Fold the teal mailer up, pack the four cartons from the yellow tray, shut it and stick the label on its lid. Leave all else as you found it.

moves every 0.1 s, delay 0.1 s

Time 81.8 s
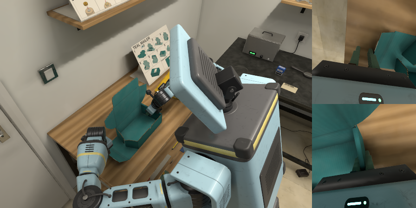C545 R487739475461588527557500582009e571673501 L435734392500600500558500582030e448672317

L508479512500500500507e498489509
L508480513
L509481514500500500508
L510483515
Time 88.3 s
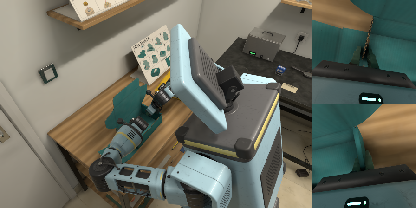C545 R487739475460588527557500582009e571672501 L454743425455587518557513581020e452679345

L501501501500500499500
L501492502
L501478502501500496500
L501467501502500493500e493481493
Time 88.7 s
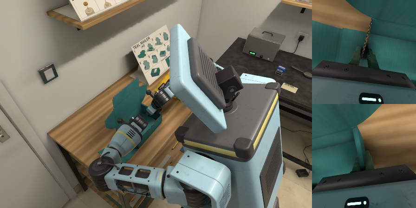C545 R487739475460588527557501582009e571672501 L455738425458589518558511581021e451677345

L501463500502499491500e493478492
L501463498501499490497
L497468491498500488500
L493477482495500486494
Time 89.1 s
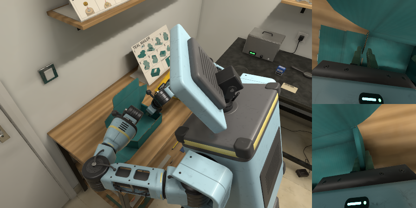C545 R487739475460588527557501582009e571672501 L455723423471594519558502582018e449669340

L488486475492500486500
L486493472491500487500
L491498481494500492500
L497500493498500497500
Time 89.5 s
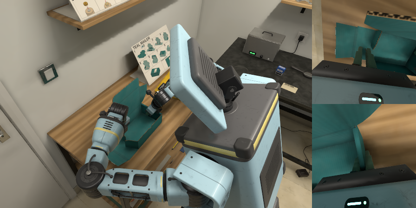C545 R487739475460588527557500582009e571672501 L450718414488599509558500582012e447667334

L500501500
hold
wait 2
L499502501
hold
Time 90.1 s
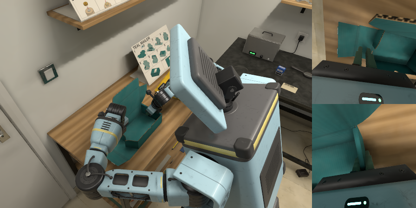C545 R487739475460588527557500582009e571672501 L450718413489599508558500581012e447667333

hold
hold
L515512489496499494500
L529524480493499489500e501510495
L526531486494500492500
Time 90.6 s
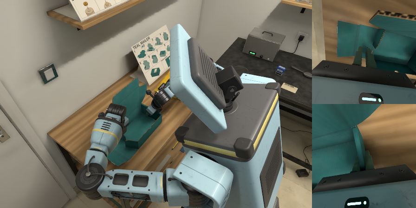C545 R487739475460588527557500582009e571672501 L455722410495600504557499582012e447669331

L516531498497500496500
L513521509
L513508516
L514501520
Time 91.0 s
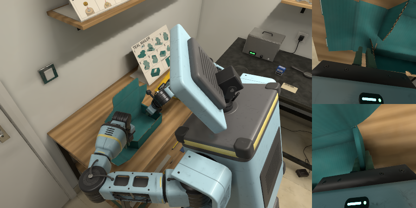C545 R487739475460588527557500582009e571672501 L462732410500600501557499582012e449674336

L515501520
L514501520
L512500517
L499497500e499496500
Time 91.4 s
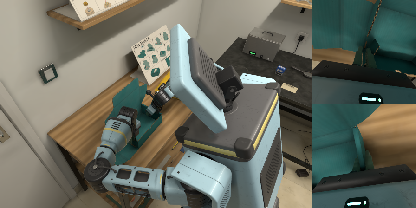C545 R487739475460588527557500582009e571672501 L469733419500600500557500582012e451675345

L485495481e494493479
L476495471e492493468
L473495470
L468496471
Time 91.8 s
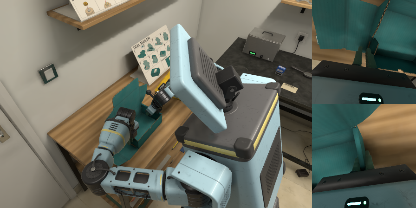C545 R487739475460588527557500582009e571673501 L462731411500600501557499582012e448672333

L463496471
L461498470
L460498469499500500500
L460497470e501492474
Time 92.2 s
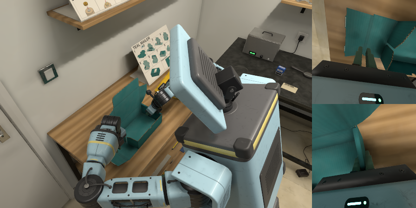C545 R487739475460588527557500582009e571673501 L446729398500600501557499582012e447671319

L462499472e502493476
L471509479e502499484
L482520486
L491526494
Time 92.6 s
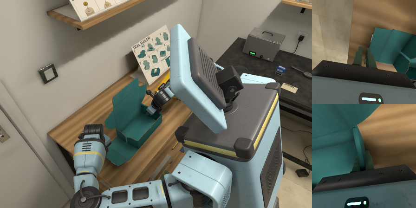C545 R487739475460588527557500582009e571672501 L433730388501600500557499582012e448669313

L497527499
L500518500
L500506501
hold
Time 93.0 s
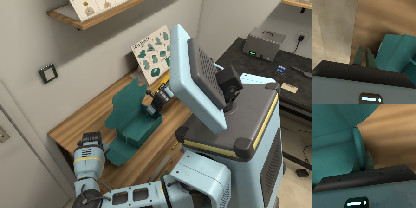C545 R487739475460588527557500582009e571672501 L431740386500600500557500582012e449673312

hold
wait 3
L500499500
hold
hold
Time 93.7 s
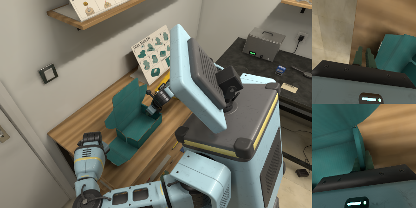C545 R487739475460588527557500582009e571672501 L431739386500600500557500582012e449673312

hold
L503501505
L506500509
L508499511
